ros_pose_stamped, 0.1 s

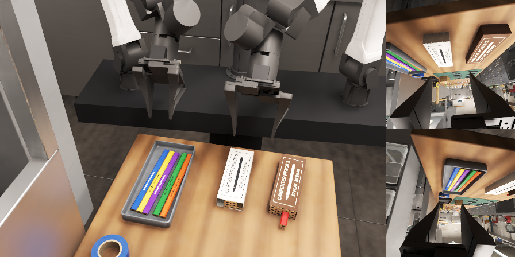R 303 -162 103, 78 -2 -63, 3 100 1, 41. L 329 34 92, 73 -9 -67, 12 99 0, 72. Camera 909 -2 570, -77 -11 -63, -14 99 -1
right_pose: {position: {x: 0.3027, y: -0.1615, z: 0.1034}, orientation: {x: 0.014, y: 0.903, z: -0.003, w: 0.430}}
right_gripper: {position: 0.0408}
left_pose: {position: {x: 0.3285, y: 0.0340, z: 0.0916}, orientation: {x: 0.058, y: 0.913, z: -0.023, w: 0.404}}
left_gripper: {position: 0.0720}

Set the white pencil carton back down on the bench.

finished: true
